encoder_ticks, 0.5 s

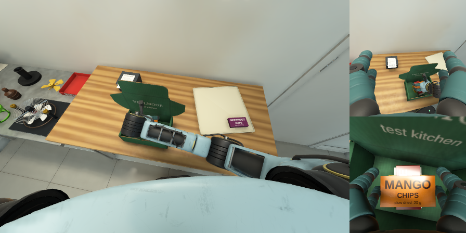R joints 28 -8 -68 88 -5 -96 160, 420 106 83, 50 -3 -87, -6 -100 0, 93, tips 19 -55 131, 19 54 131, -19 56 131, -19 -55 131. L joints 27 59 45 130 101 -99 108, 367 322 562, 79 -47 -39, -46 -88 13, 112, tips 19 66 131, 19 -66 131, -19 -66 131, -19 66 131. Torso joints 824. Base. Head -5 60. Camera 119 -3 647, 49 -5 -87, -9 -100 0
2370,1958,1277,3046,1989,957,3874,93,19,-55,131,19,54,131,-19,56,131,-19,-55,131,2357,2724,2563,3527,3196,927,3281,112,19,66,131,19,-66,131,-19,-66,131,-19,66,131,824,0,0,2048,1989,2734

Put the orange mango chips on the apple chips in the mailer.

2359,1963,1274,3018,1981,995,3879,110,19,-63,131,19,63,131,-19,57,134,-19,-57,134,2357,2723,2563,3526,3196,927,3280,112,19,66,131,19,-66,131,-19,-66,131,-19,66,131,824,0,0,2048,1989,2734
